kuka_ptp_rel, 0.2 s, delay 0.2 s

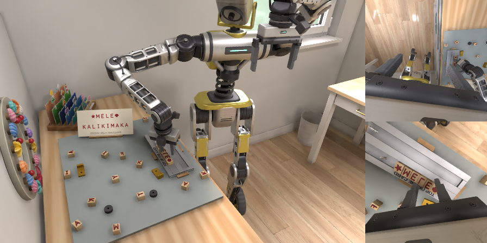R joints 53 77 -77 114 -96 77 -115, 309 -333 73, -18 10 -98, 49 87 0, 41. L joints 137 0 -113 59 -40 98 -127, 442 -14 475, 0 0 -100, 0 -100 0, 110. Torso joints 484. Base. Camera 1157 -405 766, -83 13 -54, 15 99 0

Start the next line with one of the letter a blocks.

R: PTP_REL {A1 0.80, A2 -4.73, A3 1.52, A4 -3.76, A5 -3.12, A6 0.15, A7 21.09}
L: PTP_REL {A1 -0.03, A2 -0.02, A3 -0.01, A4 -0.06, A5 -0.01, A6 0.01, A7 -0.03}
